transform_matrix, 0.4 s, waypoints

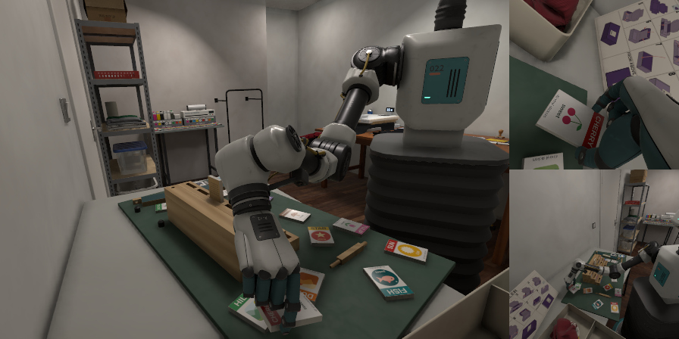R 633 -233 87, 12 0 -99, 65 75 8, 34, tips 15 12 124, 15 78 126, 6 44 64, -10 41 57, -21 41 52. Base. Camera 914 -110 387, -85 -44 -29, -45 89 -4
matrix: -0.746 0.654 0.121 0.633 0.659 0.752 0.000 -0.233 -0.091 0.080 -0.993 0.087; gripper: 0.034; thumb: 0.015 0.012 0.124; index: 0.015 0.078 0.126; middle: 0.006 0.044 0.064; ring: -0.010 0.041 0.057; little: -0.021 0.041 0.052
base: 0.000 0.000 0.000

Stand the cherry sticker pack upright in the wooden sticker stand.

matrix: -0.779 0.381 0.497 0.630 0.415 0.909 -0.046 -0.311 -0.470 0.170 -0.866 0.192; gripper: 0.019; thumb: 0.016 0.028 0.122; index: 0.016 0.063 0.123; middle: 0.006 0.044 0.063; ring: -0.011 0.043 0.056; little: -0.022 0.042 0.050
